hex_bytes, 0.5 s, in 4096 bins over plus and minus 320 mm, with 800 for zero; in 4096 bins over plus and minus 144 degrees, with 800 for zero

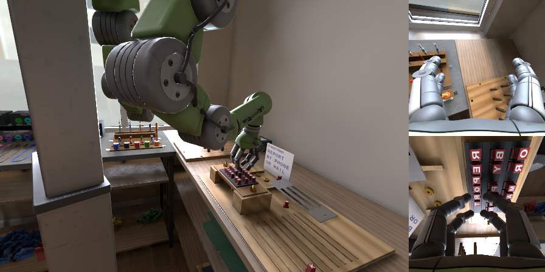R 169 314 702, -7 98 16, -93 -1 -36, 20, tips 18 -17 147, 18 19 147, -18 14 146, -18 -14 146. L -212 74 1230, 10 62 78, 96 -26 8, 126, tips 18 74 147, 18 -74 147, -18 -74 147, -18 74 147. Base. Camera 425, 1 27 96, 100 -5 0

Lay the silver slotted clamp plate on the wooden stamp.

7F28047BC800800800D4D8008008008007E9800800800800800800800800800800800800800000800800800800800800800800800800800800800800800
